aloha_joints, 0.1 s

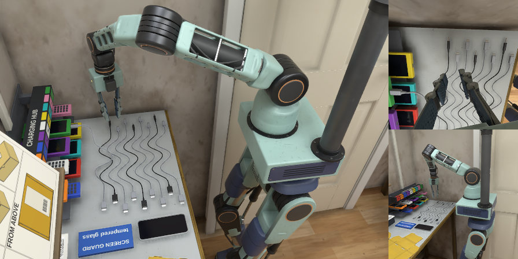R joints -6 60 -54 91 55 59 5, 508 -266 107, 0 0 -100, -94 -33 0, 30. Torso joints 434. Base. Camera 416 746 929, -15 -73 -67, -98 17 3
[-0.099, 1.052, -0.949, 1.585, 0.967, 1.034, 0.087, 0.22, 0.434, 0.000, 0.000, 0.000]

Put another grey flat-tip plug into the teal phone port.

[-0.097, 1.095, -0.949, 1.598, 1.021, 1.013, 0.256, 0.22, 0.434, 0.000, 0.000, 0.000]
